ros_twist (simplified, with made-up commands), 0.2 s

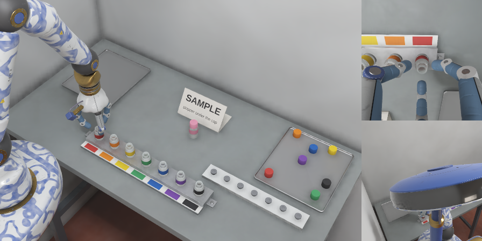R 393 -19 75, 0 0 -100, 50 87 0, 40, tips 0 -28 146, 24 14 146, -24 14 146. Base. Camera -286 -795 1134, 57 39 -72, 56 -83 0

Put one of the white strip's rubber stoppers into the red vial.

twist: {linear: {x: -0.001, y: 0.000, z: 0.098}, angular: {x: 0.00, y: 0.00, z: 0.00}}
gripper: {position: 0.041}
thumb: {thumb_x: 0.000, thumb_y: 0.000, thumb_z: 0.000}
index: {index_x: 0.005, index_y: 0.004, index_z: 0.000}
middle: {middle_x: 0.000, middle_y: 0.000, middle_z: 0.000}
cmd_vel: {linear: {x: 0.000, y: 0.000}, angular: {z: 0.00}}
